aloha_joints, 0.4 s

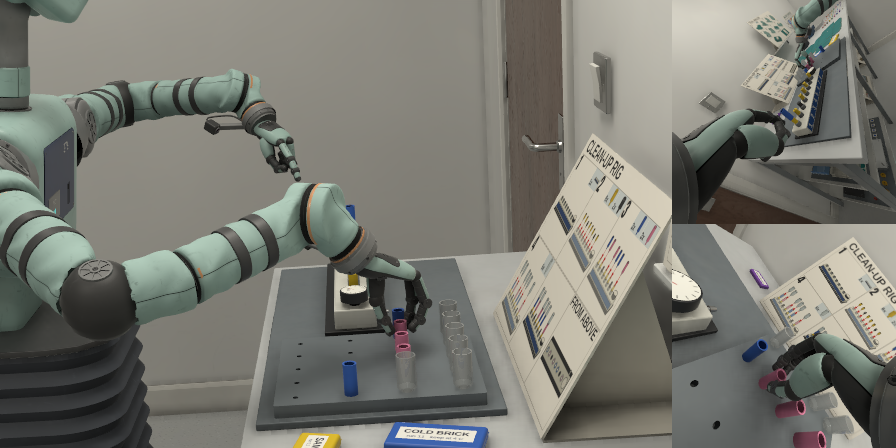R joints 51 59 -34 95 79 -74 42, 597 -265 62, 6 2 -100, 95 31 7, 14, tips 12 26 105, 20 52 106, 6 54 105. L joints 9 88 4 122 122 -53 -8, 428 287 145, 17 -20 -97, -62 74 -26, 0, tips 28 -65 80, 24 -92 102, 5 -34 53. Torso joints 238. Base. Camera 549 -1659 576, -2 97 -26, 100 0 -7
[0.161, 1.544, 0.061, 2.128, 2.132, -0.920, -0.138, 0.00, 0.028, -0.065, 0.080, 0.024, -0.092, 0.102, 0.005, -0.034, 0.053, 0.895, 1.037, -0.593, 1.666, 1.374, -1.286, 0.726, 0.18, 0.012, 0.026, 0.105, 0.020, 0.052, 0.106, 0.006, 0.054, 0.105, 0.238, 0.000, 0.000, 0.000]

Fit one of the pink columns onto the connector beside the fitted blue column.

[0.165, 1.544, 0.057, 2.127, 2.131, -0.921, -0.137, 0.00, 0.028, -0.066, 0.079, 0.024, -0.092, 0.102, 0.005, -0.034, 0.053, 0.892, 1.035, -0.594, 1.663, 1.369, -1.281, 0.721, 0.00, 0.013, 0.032, 0.104, 0.020, 0.045, 0.105, 0.006, 0.050, 0.105, 0.238, 0.000, 0.000, 0.000]
